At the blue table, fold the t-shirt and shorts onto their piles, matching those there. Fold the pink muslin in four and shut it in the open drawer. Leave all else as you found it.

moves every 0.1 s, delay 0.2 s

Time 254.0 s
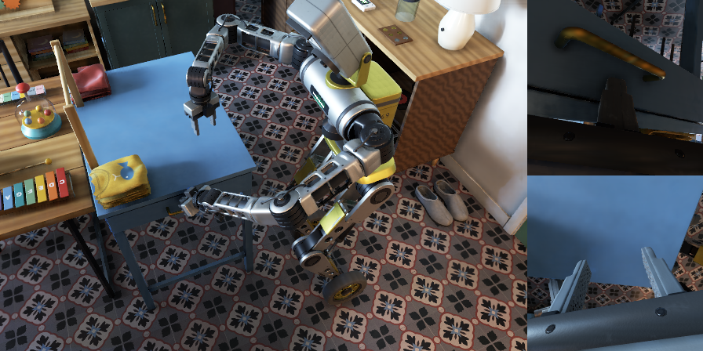C549 R446761527500600500573500568061e466707597 L426802481441564549436500423000e512733420

L501500499
L505498492500500500514e503495492
L508496487497500499509e502486490
L509494485495501497515e501482490
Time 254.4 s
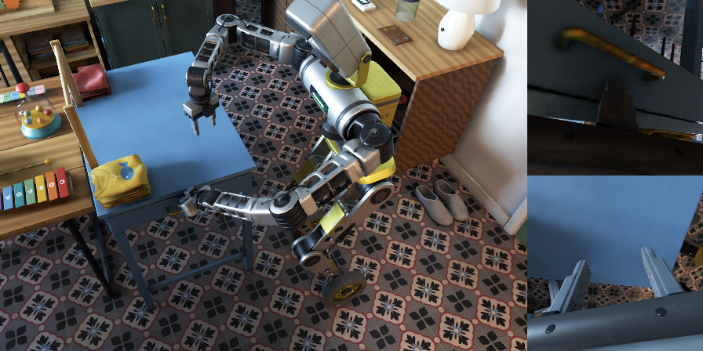C549 R446761528500600500573500568061e466707597 L427802481441563550435500424002e512732419

L511493485494502496500
L513491483492502496508
L515488481491503495500
L517486479490503494509
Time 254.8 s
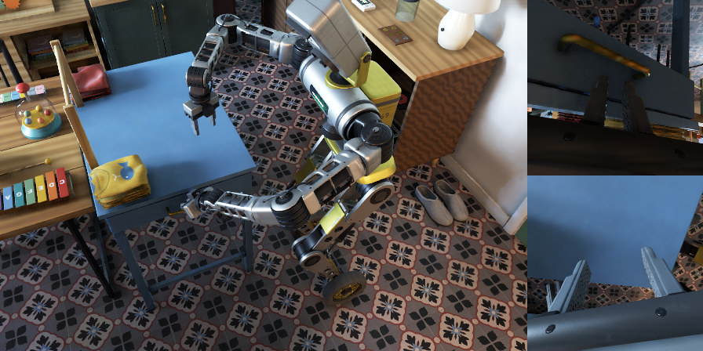C549 R446761528500600500573500568061e466707597 L431799474445571544434496425026e513724414

L520484479490503494500
L521482478490504494509e509472487
L524480477489504493500
L525477477489504493508
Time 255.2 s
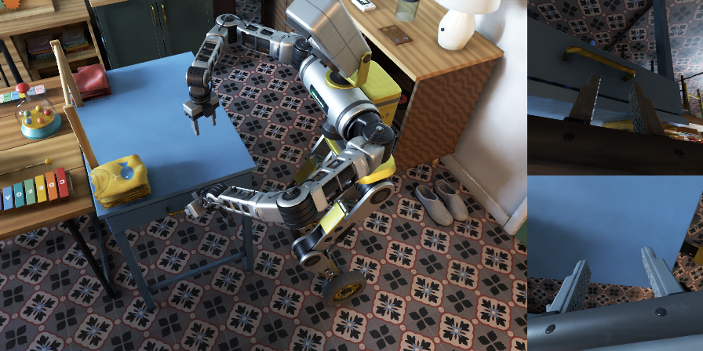C549 R446761528500600500573500568061e466707597 L440791464453581535429490430044e517712408

L526476478489505493500
L527476478490505493508
L527476480490504493500
L527476481491504493500e515476493
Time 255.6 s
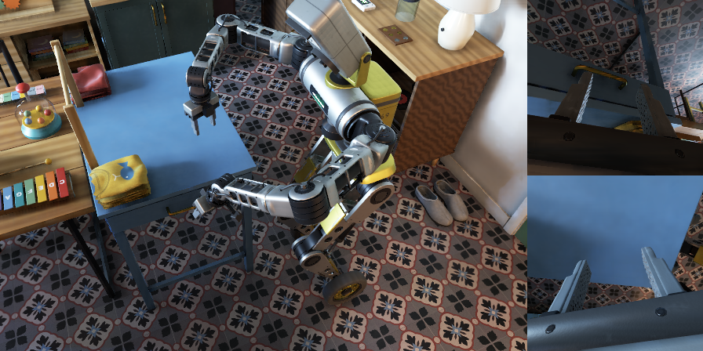C549 R446761528500600500573500568061e466707597 L450782455462589525425486436060e522703403

L525477483492504493500
L523479485493503494500
L521481487494503495500
L517484490495503496500
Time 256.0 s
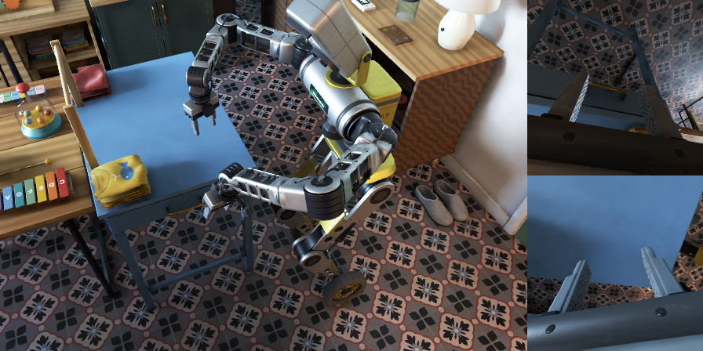C549 R446761528500600500573500568061e466707597 L462771446473595514420486442060e531691398

L510491494497501497500
hold
L500500500
hold
